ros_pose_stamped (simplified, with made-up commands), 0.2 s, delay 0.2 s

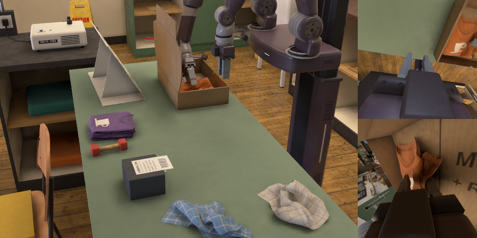R 428 -84 37, -1 76 -64, -1 -64 -76, 42. L 379 170 189, -2 1 -100, 1 -100 -1, 29. Base. Camera 946 1642 815, -22 -86 -47, -97 26 -1
right_pose: {position: {x: 0.4277, y: -0.0843, z: 0.0370}, orientation: {x: -0.907, y: 0.000, z: 0.008, w: 0.421}}
right_gripper: {position: 0.0417}
left_pose: {position: {x: 0.3794, y: 0.1702, z: 0.1886}, orientation: {x: -1.000, y: -0.005, z: 0.009, w: 0.003}}
left_gripper: {position: 0.0292}
base: {forward: 0.0000, left: 0.0000, turn_left: 0.000}

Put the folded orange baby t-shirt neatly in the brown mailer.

right_pose: {position: {x: 0.4284, y: -0.0874, z: 0.0433}, orientation: {x: -0.911, y: 0.001, z: 0.008, w: 0.412}}
left_pose: {position: {x: 0.3793, y: 0.1701, z: 0.1886}, orientation: {x: -1.000, y: -0.005, z: 0.009, w: 0.003}}
base: {forward: 0.0000, left: -0.0002, turn_left: 0.000}
